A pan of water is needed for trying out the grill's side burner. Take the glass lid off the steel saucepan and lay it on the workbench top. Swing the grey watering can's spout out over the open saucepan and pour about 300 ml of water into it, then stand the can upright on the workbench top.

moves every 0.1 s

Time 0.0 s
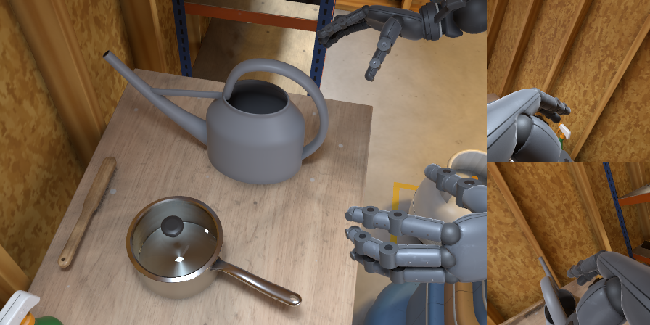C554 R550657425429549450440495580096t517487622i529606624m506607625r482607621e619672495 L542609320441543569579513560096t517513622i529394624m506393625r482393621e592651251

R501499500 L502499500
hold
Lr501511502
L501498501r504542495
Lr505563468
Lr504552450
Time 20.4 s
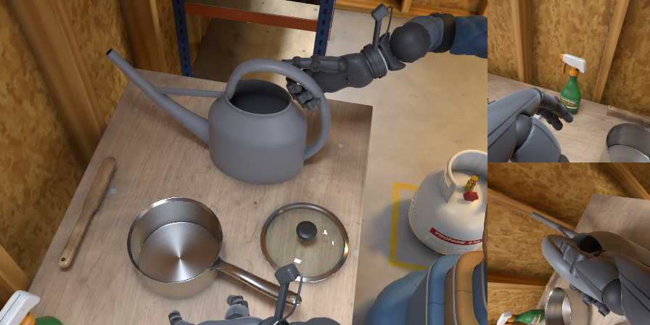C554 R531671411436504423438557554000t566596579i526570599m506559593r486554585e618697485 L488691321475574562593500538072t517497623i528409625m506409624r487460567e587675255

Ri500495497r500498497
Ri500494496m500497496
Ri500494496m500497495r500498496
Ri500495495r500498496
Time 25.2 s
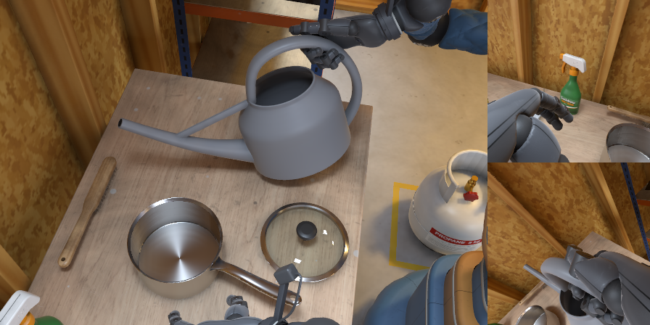C554 R534658417440540430440536572000t556599578i525552586m506540570r487538565e607685479 L488691321475574562593500538072t517497623i528409625m506409624r487460567e587675255

R512494503502486499500m500500496e508500511
R512493503501487499500e507500509
R512493503501487499500i500498495m500500496e506500508
R511494503501487498500e505499507
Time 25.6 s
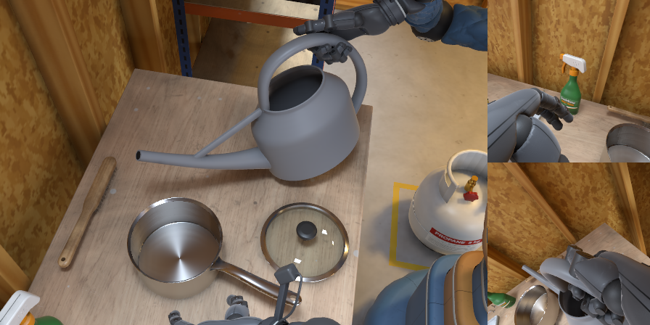C554 R539657418457543420428538558000t556599578i525551586m506540569r487538564e610685483 L488691320475574562593500538072t517497623i528409625m506409624r487460567e587675255

R511494503501487498500e504498506
R511494503501488499500e504499506
R510495502501489499500m500500496e502499504
R508494502501490499500i500498495e501499502
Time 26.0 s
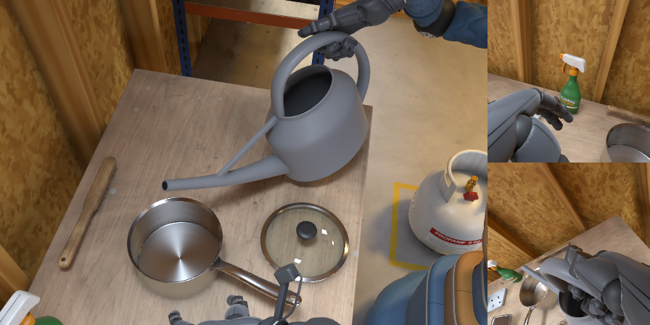C554 R543657418474545414420540545000t556599578i525551586m506540569r487538564e612685485 L488691321475574562593500538072t517497623i528409625m506409624r487460567e587675255

R507494502501492499500e501498502
R507494502500493500500e501498501
R506495501500495500500e501500501
R505496501500496500500m500500496
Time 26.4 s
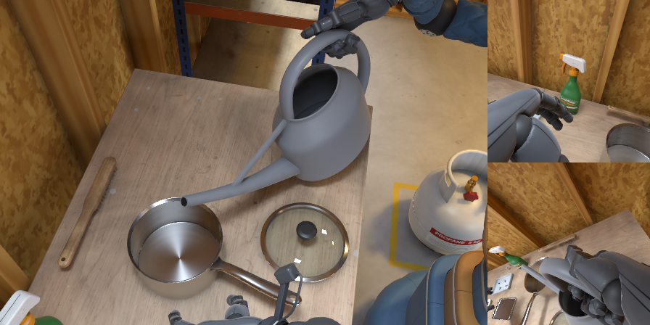C554 R546656418485545412417542536000t556599578i525550585m506539569r487538564e612684485 L488691321475574562593500538072t517497623i528409625m506409624r487460567e587675255

R504496501501497500500
hold
hold
hold
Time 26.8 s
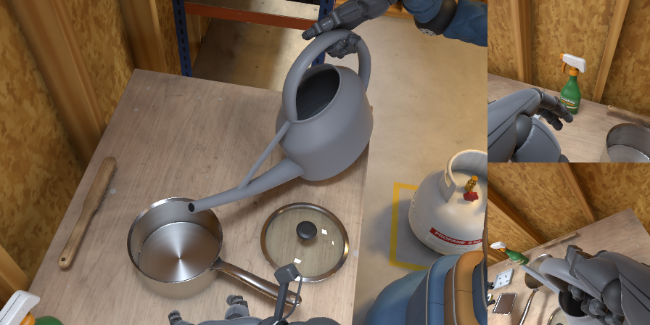C554 R547656418487546412416543534000t556599578i525550585m506539569r487538564e612684486 L488691321475574562593500538072t517497623i528409625m506409624r487460567e587675255

Rm500500495r500500496
hold
hold
R501495501501501500500
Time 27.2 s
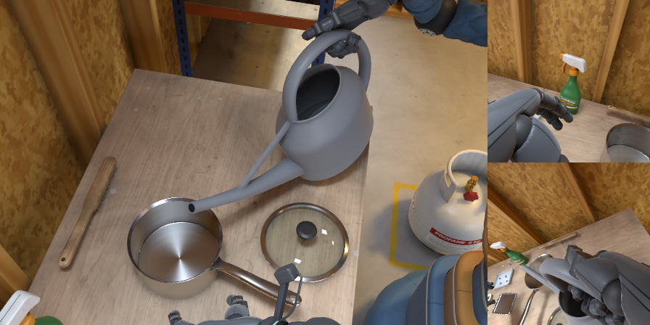C554 R547656418487546412416543534000t556599578i525550585m506539568r487537563e612684486 L488691321475574562593500538072t517497623i528409625m506409624r487460567e587675255

R499495502502501498500
R498495502503501497500i500498495
R498496502504502497500
R498495502504502497500
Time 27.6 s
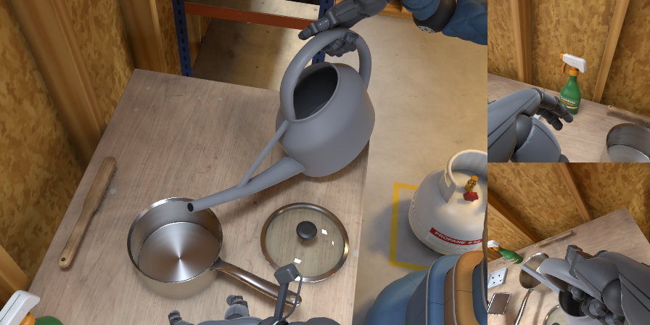C554 R545656419488550414419545538000t556599578i525549585m506539568r487537563e610681485 L488691321475574562593500538072t517497623i528409625m506409624r487460567e587675255

R497494500504502497500
R497493499504502496500i500499494
R497493499505501496500i500499494
R497493499505500496500
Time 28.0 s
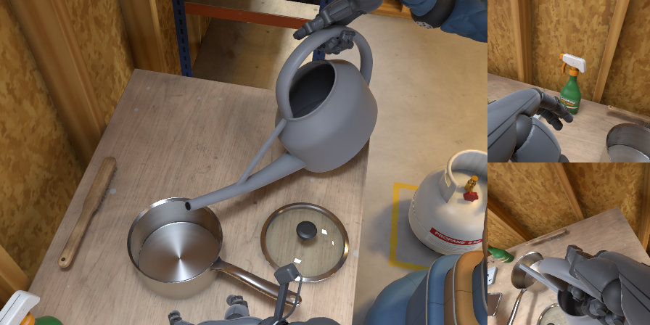C554 R543655418489555417423548542000t556599578i525549585m506539568r487537563e607675482 L488691321475574562593500538072t517497623i528409625m506409624r487460567e587675255

R496493499505500496500
R496493498504500496500
R496493497504500496500e493484492
R496493497505500495500i500498495m500500495e494481493
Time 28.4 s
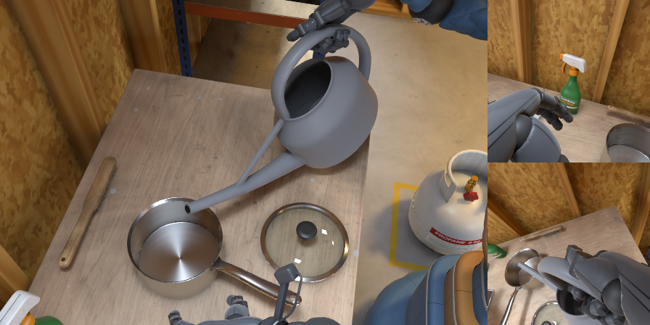C554 R540654417494559420426551544000t557599578i525549584m506538567r487537563e604670479 L488691321475574562593500538072t517497623i528409625m506409624r487460567e587675255

R496492498506500495500e495479493
R496492498505500496500e495479493
R495491497505500496500e495479491
R495490497505500495500e495478489
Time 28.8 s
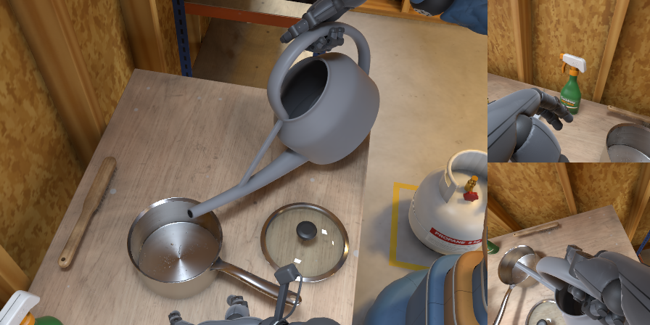C554 R538653416498564424430554547000t557599578i525548583m506538566r487537563e602662476 L488691321475574562593500538072t517497623i528409625m506409624r487460567e587675255

R495488497506500495500t503499501i500499495e496476488
R496488498506500495500t506498501m500501495e497475488
R496488498505500495500t508497501e497475487
R497488497505500496500t507497501e497479487 Le497502504
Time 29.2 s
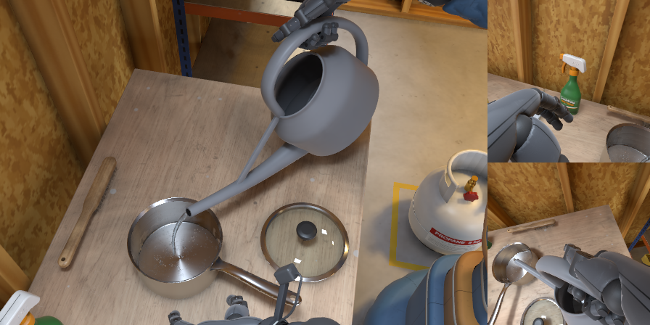C554 R535650414503568427434556550000t562597578i525547583m506537566r487537563e601653472 L488691321475574562593500538072t517497623i528409625m506409624r487460567e587675255

R498490498505500497500i500499495m500501495e498483489 Le498499503
R499491500504500497500i500499495e499486492 Le499498502
Rr500501496e499491494 Le498499502
Ri500499495m500501495
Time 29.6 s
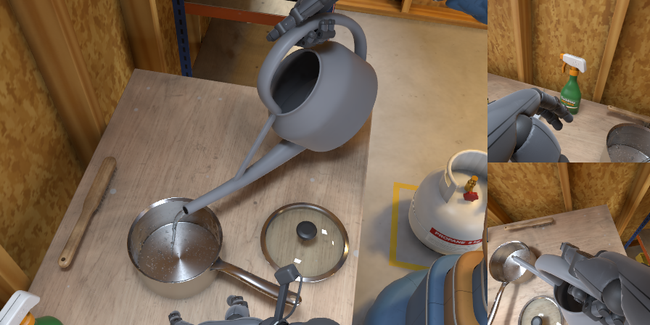C554 R534648413506570429436557551000t566596579i525546582m506537564r487537563e600648469 L488691320475574562593500538072t517497623i528409625m506409624r487460567e587675255

R502495501
R502495501i500499495
Ri500499495m500501496
R502496502503500499500
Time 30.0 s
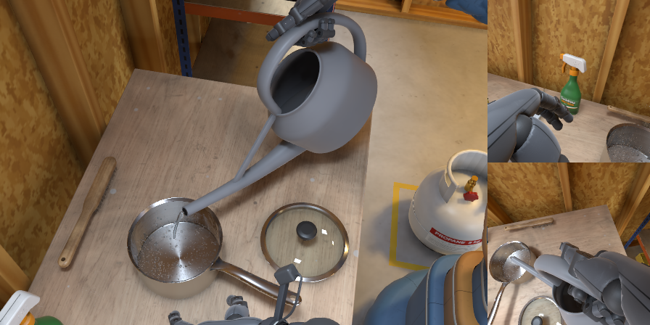C554 R533648413506570429436557551000t567595579i525546581m506536563r487537563e600648469 L488691320475574562593500538072t517497623i528409625m506409624r487460567e587674255

Rm500501496
Ri500499495m500501496
R503496501
Rm500501496
